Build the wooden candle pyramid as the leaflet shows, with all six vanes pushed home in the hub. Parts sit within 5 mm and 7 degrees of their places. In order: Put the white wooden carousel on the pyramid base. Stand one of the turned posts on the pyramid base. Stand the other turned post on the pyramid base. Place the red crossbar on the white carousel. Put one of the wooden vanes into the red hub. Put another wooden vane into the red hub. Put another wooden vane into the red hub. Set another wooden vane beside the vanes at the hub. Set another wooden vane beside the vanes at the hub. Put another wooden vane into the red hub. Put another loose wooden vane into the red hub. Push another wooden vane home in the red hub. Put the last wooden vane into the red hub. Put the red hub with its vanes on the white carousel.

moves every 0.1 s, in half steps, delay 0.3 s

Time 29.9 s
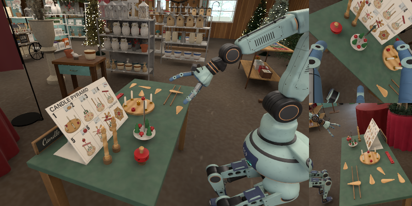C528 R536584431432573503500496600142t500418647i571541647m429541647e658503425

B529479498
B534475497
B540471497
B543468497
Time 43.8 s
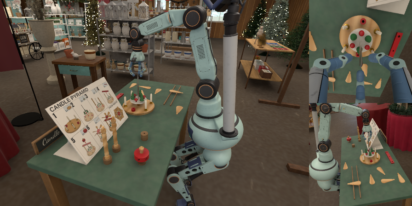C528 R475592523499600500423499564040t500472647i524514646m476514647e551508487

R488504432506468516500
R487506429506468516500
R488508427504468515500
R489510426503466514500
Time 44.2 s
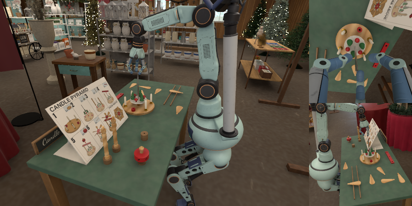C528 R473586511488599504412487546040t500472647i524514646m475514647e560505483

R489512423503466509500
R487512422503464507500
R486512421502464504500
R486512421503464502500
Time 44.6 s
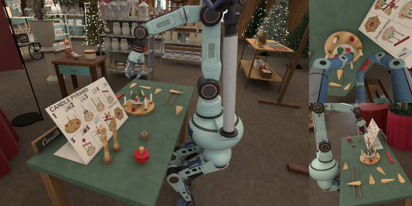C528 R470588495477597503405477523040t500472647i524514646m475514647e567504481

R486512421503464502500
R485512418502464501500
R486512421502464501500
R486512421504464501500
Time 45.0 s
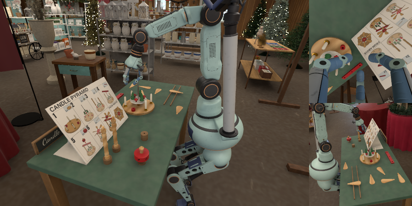C528 R467591477474596500404474496040t500472647i524514646m475514647e567504482

R486512421504464501500
R487514419503464499500
R484512420504464498500
R484512422505464496500
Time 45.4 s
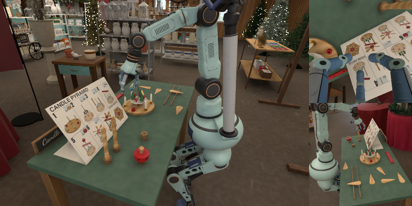C528 R464593460474596496408474469040t500472647i524514646m475514647e562505482

R486512423506464492500
R485512425507466490500
R485512425508468488500
R486512428507468486500
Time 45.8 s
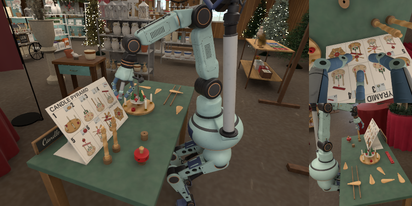C528 R461596442478597493420478445040t500472647i524514646m475514647e553507479

R486512431508468484500
R487516433508470484500
R488534442507474486500
R491552453506478487500
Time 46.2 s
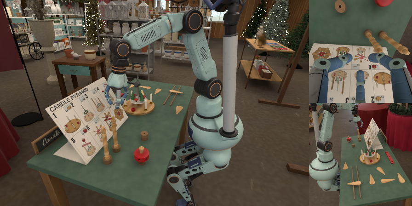C528 R459598426489599495434489425040t500472647i524514646m475514647e540512471

R494562472
R497564491501496498500
R500558500
R502554501
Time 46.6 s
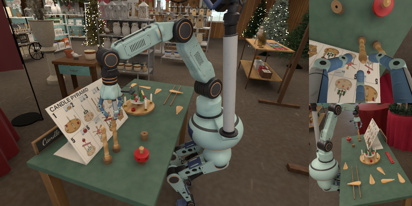C528 R457607415500600500448500414040t500472647i524514646m475514647e528521461

R500546500
R499538502
R499522502
hold
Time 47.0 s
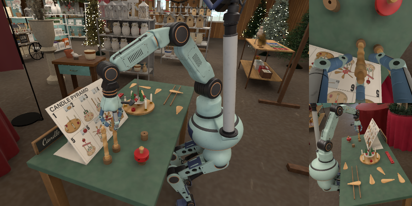C528 R457619414500600501449501414040t500472647i524514646m475514647e525525458

hold
R500500500
Rt500505500i496498500m505497500
R501500498
Rt500505500i496498500m505497500
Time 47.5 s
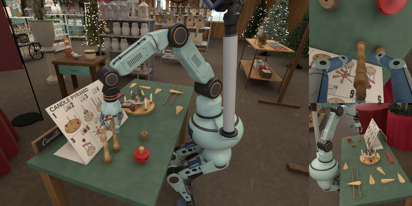C528 R457623414500600500449500414040t500472647i524514646m475514647e523526458

R503500499t500505500i496498500m506497499
Rt500505500i496498500m505497499
Rt500505500i496498500m505497500
Rt500505500i496497500m504498500
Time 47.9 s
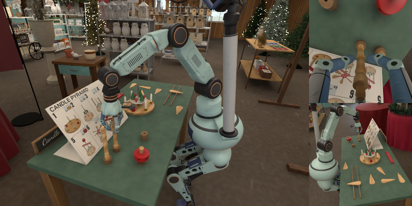C528 R457624414500600500449500414030t500477647i520512646m480511647e523526458

Rt500505500i496497500m504498500
Rt500505500i496497500m505498500
Rt500501500i496497500m502499500
Rt500511494i486492492m514492491
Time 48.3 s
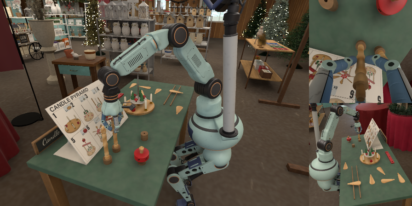C528 R457624414500600500449500414018t500484647i516509647m486508647e523526458

Rt500522486i472484479m528484478
Rt500531478i464480466m536479466
Ri465480468m535480468
Rt500529480
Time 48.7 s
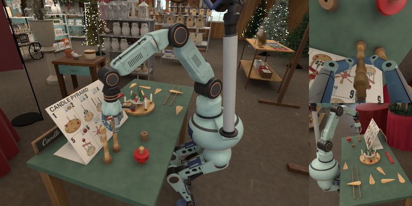C528 R457624414500600500449500414013t500486646i514507647m488507646e523526458

hold
Rt500528481
R500496500
R500476500
R500454500
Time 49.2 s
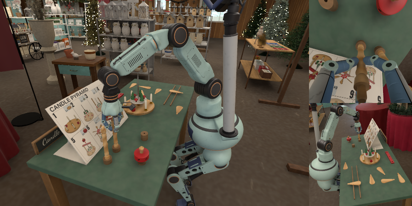C528 R457624414500600500449500414011t500487645i513507646m489507646e523526458

R500440500
R498432506499502502500
R494440542494510508500
R488452579492520516500
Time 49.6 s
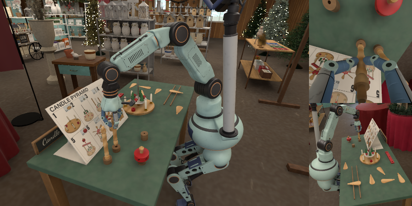C528 R457617414500600500449500414011t500487645i513507646m489507646e525524458

R487458602489526519500
R488462605492526519500
R492464605493528517500
R495466605494528516500
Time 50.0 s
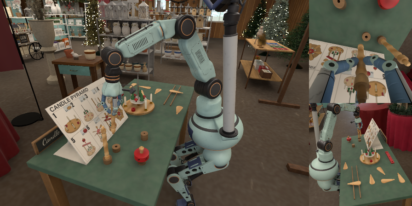C528 R455606423493600497443494418011t500487645i513507646m489507646e532518466

R497464606496528514500
R501464604498528511500
R505464604500528507500
R509462605501528503500
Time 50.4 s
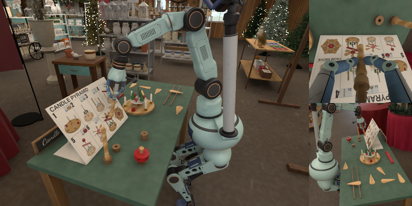C528 R453597448478597493427479434011t500487645i513507646m489507646e544510477

R512464602500528500500
R513464603501528498500
R518462603501528498500m534479468
R523462602500528500500
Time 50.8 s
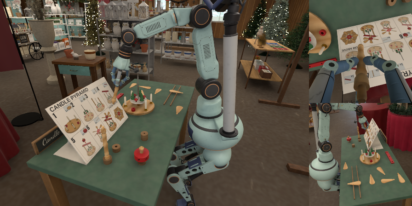C528 R454589471473596497416475451011t500487645i513507646m489507646e554507481

R527464600500528500500
R532464600501528498500
R534464597501528496500
R538466598499528494500
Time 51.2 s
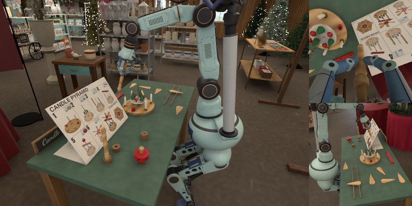C528 R457582491473596501409475468011t500487645i513507646m488507646e559505482

R541472597497528491500
R544482596497530486500
R544512592496528485500
R543542584494526484500
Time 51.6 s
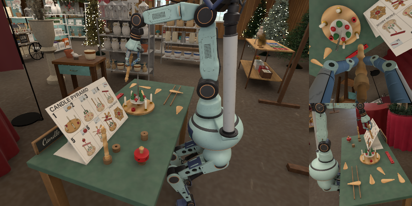C528 R466573515476597506403477490011t500487645i513507646m488507646e562505482

R538570573492526483500
R534584561492522483500
R531588552493518486500
R527586542493516488500
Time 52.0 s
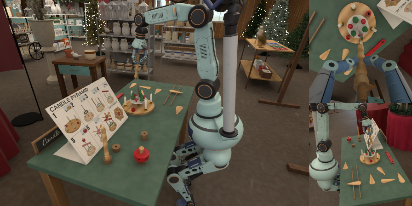C528 R476578535488599505401488512011t500487645i513507646m488507646e557506485

R518574527496512492500
R508558510
R502544501
R500538500
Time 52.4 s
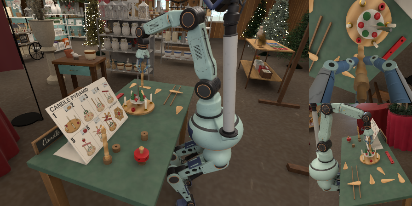C528 R482597545498600499403499525011t500487645i513507646m488507646e549509492

R500536500
R500536500
R500532500
R500530500
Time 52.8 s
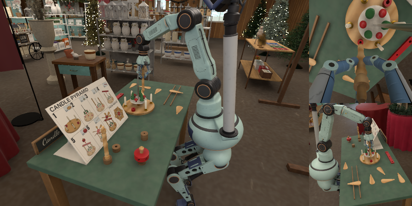C528 R483607546499600499404500526011t500487645i513507646m488507646e546511495

R500518500
hold
Ri465481468m534479468
hold
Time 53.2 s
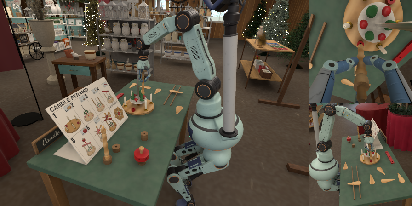C528 R483614546499600499404500526011t500487645i513507646m488507646e543512497

hold
R500504500
R498506499
R497508501
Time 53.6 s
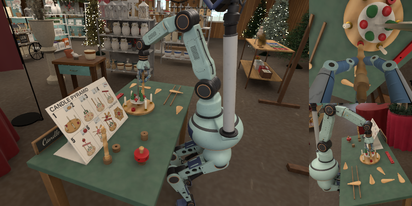C528 R483614546499600499404499526011t500487645i513508646m488507646e543512497

R499508502501500498500
R500508500
R500508500
R500510500
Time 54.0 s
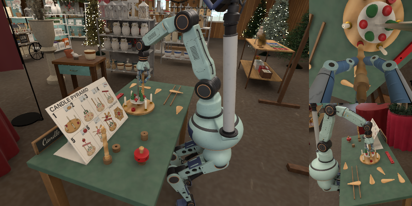C528 R482615546499600500404499526011t500487645i512508646m488507646e543512497

R500510500
hold
hold
hold
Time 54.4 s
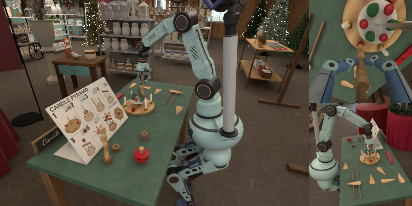C528 R482617546500600500404500526011t500487645i512508646m488507646e542513498

R500504500
R500510500
R500514500
R500512500t500521487i472484478m528483478
Rt500508496i489494494m510493494
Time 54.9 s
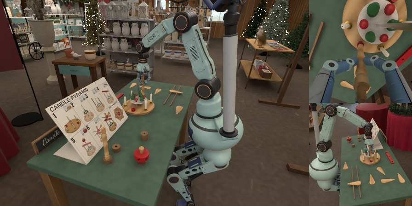C528 R482618546500600500404500526011t500487645i512508646m488507646e541513498

Rt500499500i501500500m499500500
Rt500497500i502502500m497502500
Rt500496500i504502500m496502500
Rt500493500i505503500m494504500
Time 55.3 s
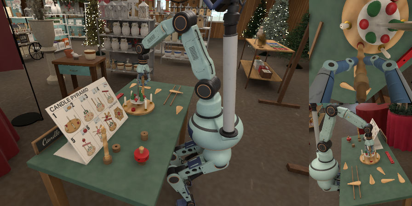C528 R482620546500600500404500526013t500486646i513508646m488507646e541513498

hold
hold
hold
hold
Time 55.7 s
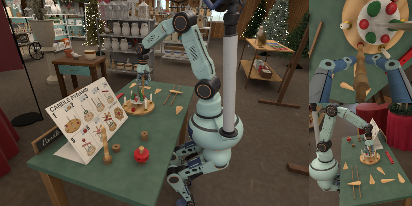C528 R482620546500600500404500526021t500482646i517510646m484509646e541513498

hold
hold
hold
hold
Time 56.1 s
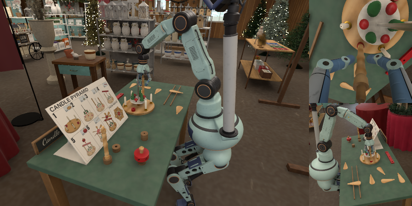C528 R482620546500600500404500526029t500478646i519511646m480511646e541513498

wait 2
R500478500t500494500i505502500m496502500
R500454500
R502438501i504502500
R501430498
R498416489501498503500m499501500
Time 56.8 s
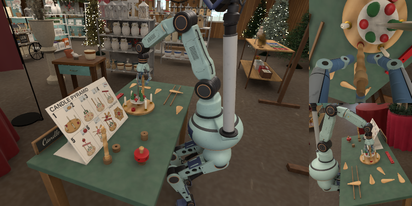C528 R482618546500600500404500526031t500477646i520512646m480512646e541513498

R495406475502494504500
R490414450506486509500
R483430424508478513500
R481452406508474517500
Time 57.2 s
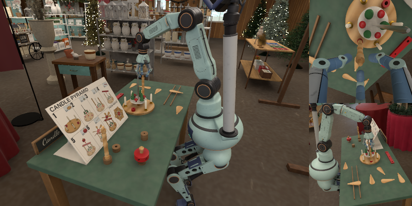C528 R482600544498600501403498525039t500472646i524514646m476514646e547510494

R481474396508474517500
R480492393506474516500
R477504391504472515500
R477510394501472513500
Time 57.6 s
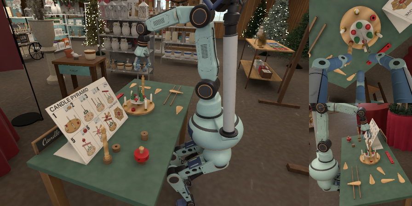C528 R479587527487599506401487509040t500472646i524514646m476514646e559505484

R477512394499474509500
R476514392498474506500
R477516391498472503500
R476516392497472501500
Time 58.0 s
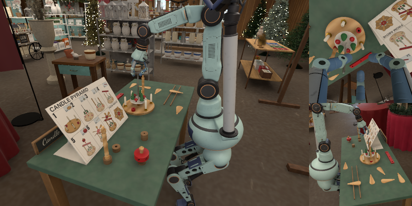C528 R474587507477597506403478491040t500472646i524514646m476514646e569503480

R474514391497474501500
R474514391497474501500
R477514391497472501500
R474514391499472502500
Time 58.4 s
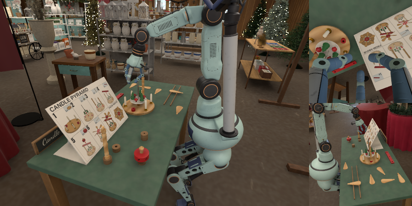C528 R469590480474597501408475469040t500472646i524514646m476514646e569504482

R476516392500474500500
R476516392498474499500
R476514392499472497500
R474514391502472494500
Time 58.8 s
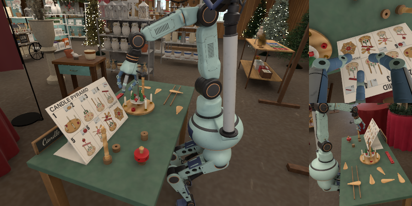C528 R464593456474596495416475452040t500472646i524514646m476514646e561505482

R472514390504474491500
R474514391505474489500
R474514391506474487500
R474516391508472484500
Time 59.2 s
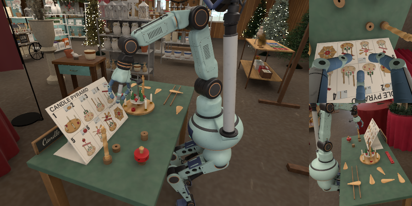C528 R459595436477597492426477437040t500472646i524514646m476514646e548509476

R473520393509474482500
R476532402509476482500
R482548418507480486500
R489562455506488492500
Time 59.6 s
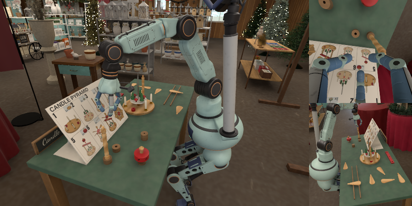C528 R453599409491599495440491421040t500472646i524514646m476514646e532518462

R494566487
R500562500
R501556503
R499548502
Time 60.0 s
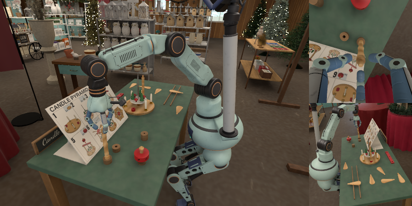C528 R451610395501600501449501414040t500472646i524514646m476514646e519534447

R500540500
R500522500
R500508500
hold
